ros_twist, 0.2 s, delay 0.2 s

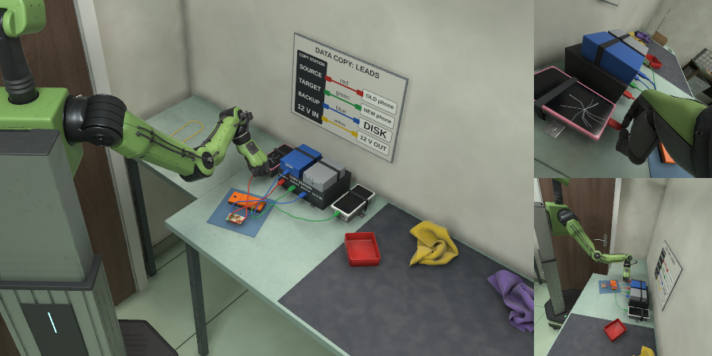R 444 -531 32, 11 2 -99, -66 -75 -9, 0, tips 17 38 105, 19 55 106, 7 42 69, -10 41 62. Base. Camera -1084 -578 1305, 76 1 -65, 2 -100 1

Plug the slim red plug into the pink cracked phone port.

twist: {linear: {x: 0.000, y: 0.000, z: 0.000}, angular: {x: 0.00, y: 0.00, z: 0.00}}
gripper: {position: 0.007}
thumb: {thumb_x: -0.002, thumb_y: 0.010, thumb_z: -0.006}
index: {index_x: -0.002, index_y: -0.006, index_z: -0.001}
middle: {middle_x: 0.004, middle_y: 0.001, middle_z: 0.005}
ring: {ring_x: 0.000, ring_y: 0.001, ring_z: 0.005}
cmd_vel: {linear: {x: 0.000, y: 0.000}, angular: {z: 0.00}}
